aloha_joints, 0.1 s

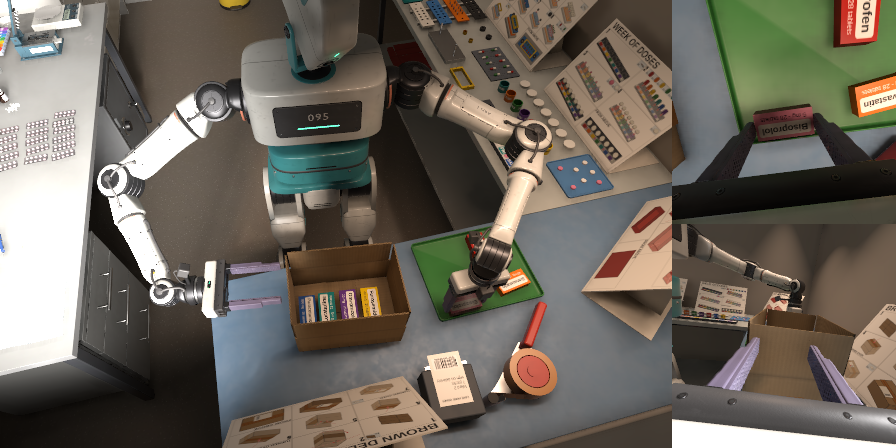R joints 43 60 -65 86 -13 65 -109, 444 -139 162, 2 100 0, 100 -2 -1, 76. L joints 79 56 -90 89 -96 80 -138, 494 339 32, 0 0 -100, -14 99 0, 90. Torso joints 378. Base. Camera 886 -30 1086, -54 5 -84, 11 99 -1
[1.371, 0.970, -1.575, 1.549, -1.683, 1.402, -2.410, 0.70, 0.758, 1.040, -1.141, 1.504, -0.232, 1.141, -1.906, 0.59, 0.378, 0.000, 0.000, 0.000]

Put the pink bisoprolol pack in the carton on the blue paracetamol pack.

[1.371, 0.970, -1.575, 1.549, -1.683, 1.403, -2.410, 0.66, 0.758, 1.040, -1.141, 1.504, -0.232, 1.141, -1.906, 0.59, 0.378, 0.000, 0.000, 0.000]
